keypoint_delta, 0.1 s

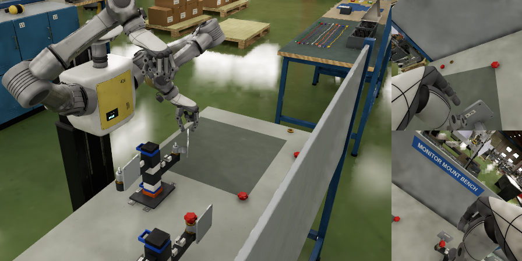R -102 405 1007, 0 100 -1, 86 0 -51, 22, tips 15 24 122, 17 78 123, 7 47 80, -11 43 71. L -24 726 1289, 0 100 -2, -100 0 -4, 10, tips 15 -31 135, 17 -70 135, 7 -47 80, -11 -44 71. Base. Camera 940, 1 50 87, 100 -1 0

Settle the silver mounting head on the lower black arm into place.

R501500500504501497496501502t500500500i500500500m500500500r500500499 L502514499495500499504500500t500500500i500500500m500500500r500500500 B500500500
